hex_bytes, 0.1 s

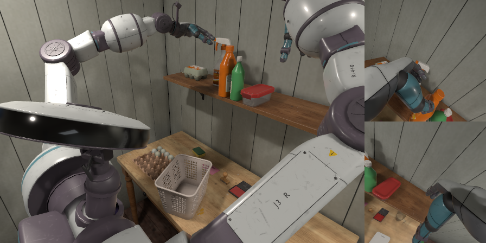R 377 149 783, 0 100 0, 79 0 62, 119, tips 21 -14 152, 30 130 154, 6 130 155. L 129 145 1161, 85 48 -20, -23 0 -97, 71, tips 22 -12 153, 30 -104 154, 6 -104 155. Camera 1781, -1 45 89, 100 3 0

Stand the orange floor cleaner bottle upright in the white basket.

80180080080080080000080080080080080080080080080080A7F584A7F980F7F6668800800800800800800800800800
